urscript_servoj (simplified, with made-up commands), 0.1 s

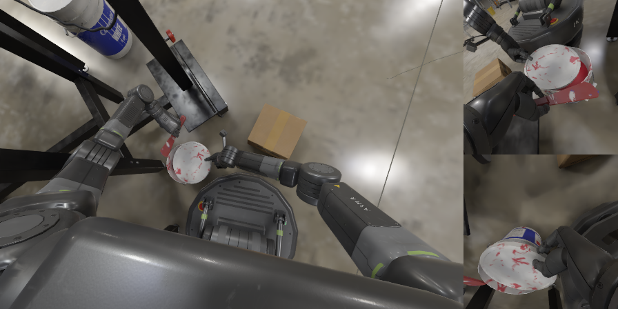R joints 55 -4 -95 61 -138 43 -33, 299 209 206, -27 84 -47, 14 -45 -88, 0, tips 16 28 123, 23 43 123, 7 43 124, -10 41 57, -22 41 51. L joints 46 41 -30 56 76 -92 -123, 398 397 247, -19 10 -98, 47 88 0, 9, tips 17 -29 124, 15 -62 125, 7 -45 62, -10 -43 56, -22 -42 51. Torso joints 8. Camera 298 16 976, 6 11 -99, 17 -98 -10
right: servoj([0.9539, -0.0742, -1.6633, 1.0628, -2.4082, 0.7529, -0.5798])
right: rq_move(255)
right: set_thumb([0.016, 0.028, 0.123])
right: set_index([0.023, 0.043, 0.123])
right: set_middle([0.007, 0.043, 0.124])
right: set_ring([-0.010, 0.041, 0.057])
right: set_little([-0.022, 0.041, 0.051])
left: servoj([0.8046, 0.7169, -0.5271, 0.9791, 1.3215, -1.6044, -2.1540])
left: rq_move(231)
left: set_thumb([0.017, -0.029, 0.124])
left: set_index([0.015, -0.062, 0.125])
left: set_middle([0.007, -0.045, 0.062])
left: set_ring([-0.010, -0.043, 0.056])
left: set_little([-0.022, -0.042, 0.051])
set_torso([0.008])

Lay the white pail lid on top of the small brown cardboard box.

right: servoj([0.9910, -0.0154, -1.6491, 1.2718, -2.4591, 0.8829, -0.4720])
right: set_thumb([0.018, 0.041, 0.120])
right: set_index([0.021, 0.038, 0.121])
right: set_middle([0.006, 0.038, 0.121])
right: set_little([-0.021, 0.041, 0.052])
left: servoj([0.8040, 0.7168, -0.5260, 0.9786, 1.3234, -1.6043, -2.1531])
left: rq_move(255)
left: set_thumb([0.022, -0.059, 0.112])
left: set_index([0.021, -0.034, 0.112])
left: set_middle([0.007, -0.045, 0.063])
left: set_ring([-0.010, -0.043, 0.055])
left: set_little([-0.021, -0.042, 0.050])
